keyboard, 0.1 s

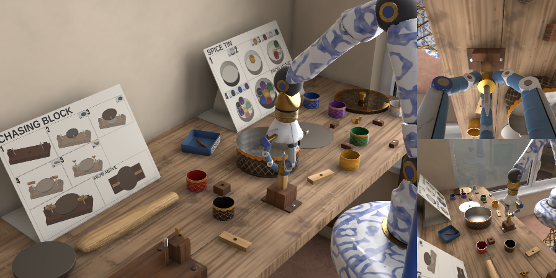R 190 827 1357, -1 100 1, -32 -1 95, 21, tips 0 -18 146, 16 9 146, -16 10 146. Base. Camera 941, -1 48 88, 100 1 0

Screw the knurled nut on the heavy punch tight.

> e6 x15 index 1 0 1 middle -1 0 0
